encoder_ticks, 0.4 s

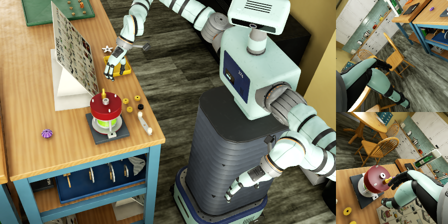R joints 106 79 -83 114 102 -67 61, 525 -188 214, -1 0 -100, 93 36 -1, 34, tips 13 16 104, 20 63 105, 5 62 105. L joints -27 84 65 123 121 -99 53, 355 448 249, 0 0 -100, -100 0 0, 81, tips 13 10 103, 18 -89 104, 3 -90 105. Torso joints 214. Base. Camera 854 865 1188, -33 -60 -73, -91 40 8
3254,2946,1100,3345,3212,1282,2747,34,13,16,104,20,63,105,5,62,105,1743,2998,2789,3445,3426,919,2648,81,13,10,103,18,-89,104,3,-90,105,214,0,0,2048

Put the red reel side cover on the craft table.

3320,2766,1057,3197,3179,1170,3006,34,13,16,104,20,63,105,5,62,105,1743,2998,2791,3446,3428,917,2650,81,13,10,103,18,-89,104,3,-90,105,214,0,0,2048
